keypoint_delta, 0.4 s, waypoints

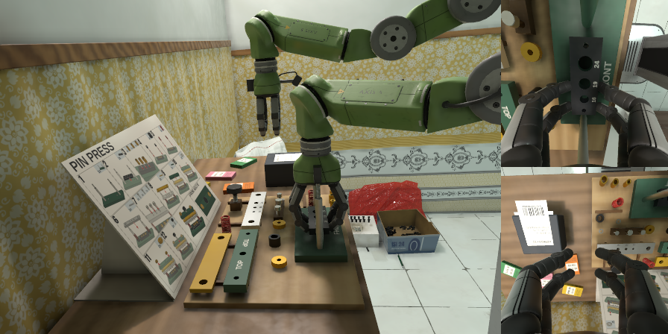R 35 222 1012, 0 100 0, -12 0 -99, 32, tips 18 -24 147, 18 24 147, -18 24 147, -18 -24 147. L 111 363 720, 0 100 -1, 99 0 -11, 34, tips 18 25 146, 18 -25 146, -18 -25 146, -18 25 146. Base. Camera 420, -3 31 95, 100 9 0

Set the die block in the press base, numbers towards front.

R500500500501500504499500495t500500501i500500500m500500500r500500500 L500502497485500506515499502t500485495i500520493m500523492r500478492 B500500500
